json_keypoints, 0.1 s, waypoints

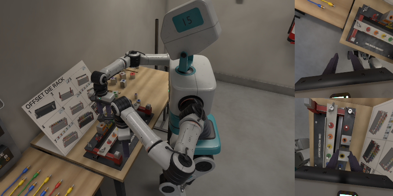R 491 69 131, 0 1 -100, 94 -34 0, 38. L 336 335 192, 0 -1 -100, 18 -98 0, 47. Base. Camera 198 962 1004, 5 -77 -63, -100 -5 -1
{"right": {"points": [491.0, 67.6, 250.8, 463.6, 78.4, 130.9, 518.0, 58.7, 130.6]}, "left": {"points": [336.7, 335.4, 312.3, 342.5, 301.9, 192.4, 330.5, 367.6, 192.1]}, "base": [0.0, 0.0, 0.000]}

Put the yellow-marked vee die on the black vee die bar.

{"right": {"points": [491.4, 67.5, 253.7, 481.5, 72.3, 133.8, 500.9, 65.1, 133.7]}, "left": {"points": [336.9, 334.9, 312.3, 342.5, 301.7, 192.4, 330.6, 367.5, 192.2]}}
